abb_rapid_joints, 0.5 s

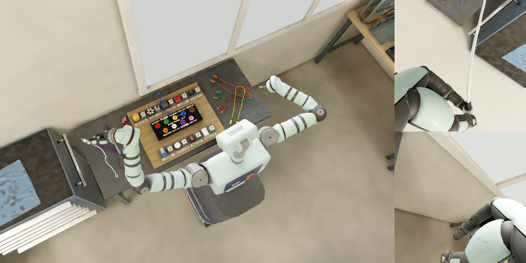R joints 118 121 -108 130 -149 104 -146, 358 -500 1061, -17 -19 -97, 77 -64 0, 11, tips 13 23 104, 13 56 105, 5 37 63. L joints 146 98 -79 80 107 -138 -44, 354 601 1485, 21 98 -5, -62 17 76, 1, tips 13 -30 104, 13 -49 106, 5 -38 53. Torso joints 243. Base. Camera -148 458 2694, 26 -22 -94, -47 -88 7
T_ROB_R: MoveAbsJ [117.6,121.1,-108.1,129.8,-149.4,103.7,-145.8], vmax, fine, tool0;
T_ROB_R: g_MoveTo 10.7;
T_ROB_R: Set_thumb [12.8,22.9,104.2];
T_ROB_R: Set_index [12.6,55.5,105.4];
T_ROB_R: Set_middle [5.2,36.7,62.8];
T_ROB_L: MoveAbsJ [146.0,98.3,-79.4,80.5,107.4,-138.4,-43.5], vmax, fine, tool0;
T_ROB_L: g_MoveTo 0.6;
T_ROB_L: Set_thumb [12.6,-30.3,104.1];
T_ROB_L: Set_index [13.1,-49.3,106.0];
T_ROB_L: Set_middle [5.4,-37.8,52.5];
Set_torso [243.3];
Set_base [0.0,0.0,0.0];

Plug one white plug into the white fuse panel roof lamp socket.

T_ROB_R: g_MoveTo 10.5;
T_ROB_R: Set_thumb [12.7,22.5,104.2];
T_ROB_R: Set_index [12.9,55.8,105.8];
T_ROB_R: Set_middle [5.1,36.7,63.1];
T_ROB_L: g_MoveTo 0.0;
T_ROB_L: Set_thumb [14.4,-52.3,94.2];
T_ROB_L: Set_index [18.1,-24.3,94.0];
Set_base [0.2,-0.1,0.0];
